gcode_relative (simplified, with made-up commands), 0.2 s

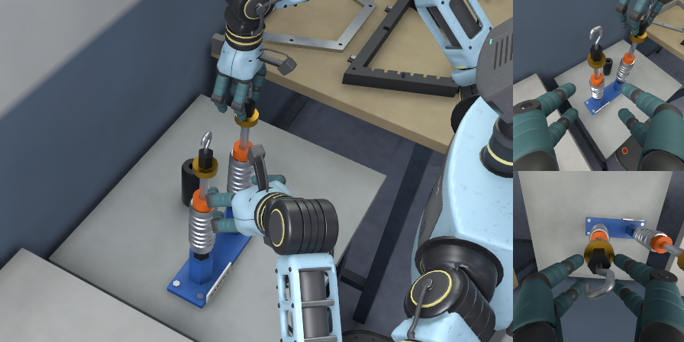R 485 -56 1057, 0 -1 -100, 7 100 -1, 34, tips 18 -25 131, 19 26 131, -19 23 130, -19 -23 130. L 400 169 1085, 53 -55 -64, -72 -69 0, 54, tips 19 35 131, 19 -35 131, -19 -35 131, -19 35 131. Base. Camera 212 811 1897, 17 -65 -74, -94 -34 8

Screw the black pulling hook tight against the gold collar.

T1 G91 G1 X-1.9 Y7.1 Z0.3 A0.0 B0.1 C23.3 S34.5
T1 M100 (thumb) 0.0 -1.2 0.0
T1 M100 (middle) 0.0 1.4 0.5
T2 G91 G1 X0.0 Y0.0 Z0.0 A0.0 B0.0 C0.0 S54.0
